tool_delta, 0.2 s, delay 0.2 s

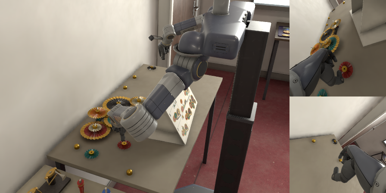R 109 733 1744, 0 100 0, -16 0 99, 19, tips 17 23 106, 17 71 108, 6 44 74, -10 40 66, -22 39 60. L -103 881 1124, 0 100 0, 6 0 -100, 19, tips 17 -23 107, 17 -71 108, 6 -44 74, -10 -40 66, -22 -39 59. Base. Camera 1735, 0 50 86, 100 0 0

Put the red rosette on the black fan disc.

R500500500500500500501t500500500i500500500m500500500r500500500l500500500 L498499542499500500501t500500500i500500500m500500500r500500500l500500500 B500500500
